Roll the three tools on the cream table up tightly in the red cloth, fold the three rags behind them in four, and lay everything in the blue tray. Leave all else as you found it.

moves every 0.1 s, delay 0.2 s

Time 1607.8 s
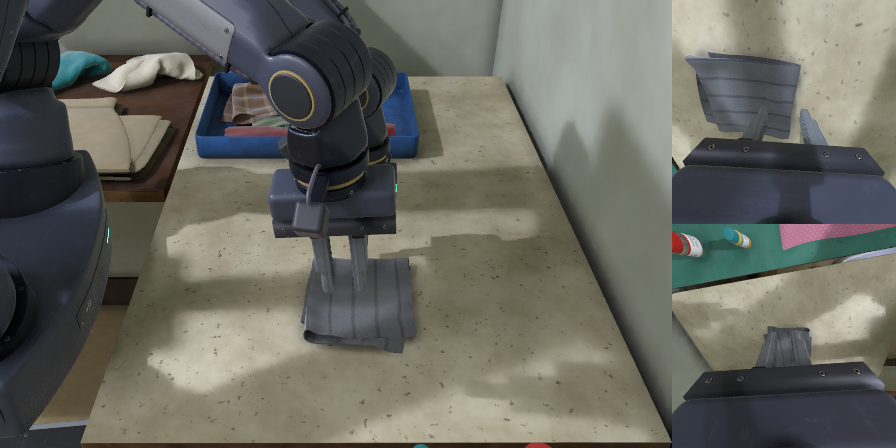C536 R503616379510599505401510507020e434526411 L509645430501600495506505600046e454534456

L499509500499500500500
L499509499499500500500
L499509499499500500500
L499509500499500500500
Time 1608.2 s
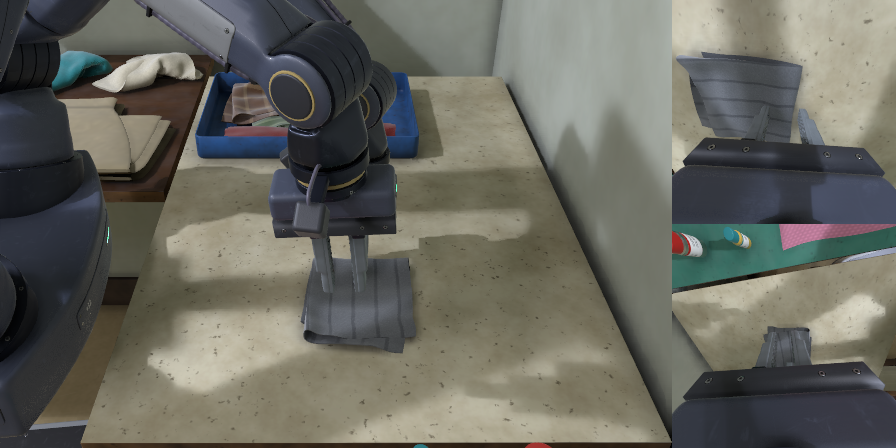C536 R503616379510599505401510507020e434526411 L509649430501600493506507600041e456536456

L500506500
hold
L499499500
hold
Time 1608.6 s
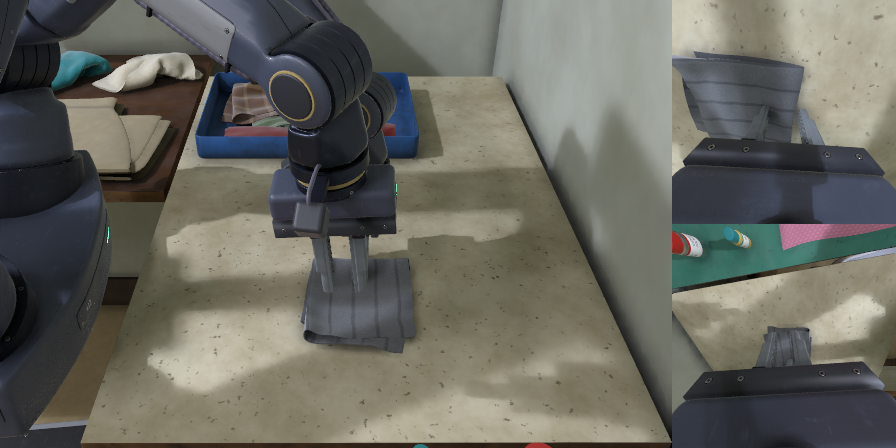C536 R503616379510599505401510507020e434526411 L509652430501600492506508600041e458538456

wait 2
L499500500
L499501500
L499502500
L499502500
L500502499
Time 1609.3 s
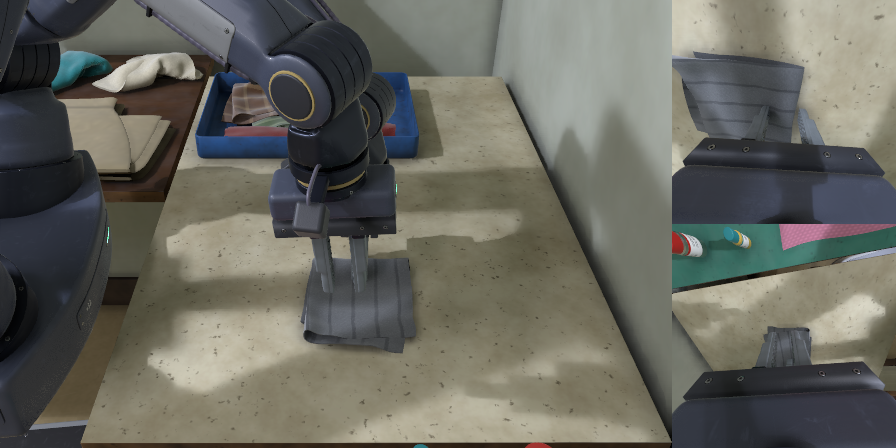C536 R503616379510599505401510507020e434526411 L509652430501600493506507600041e458538456

L499503499
L499503500
hold
hold
hold
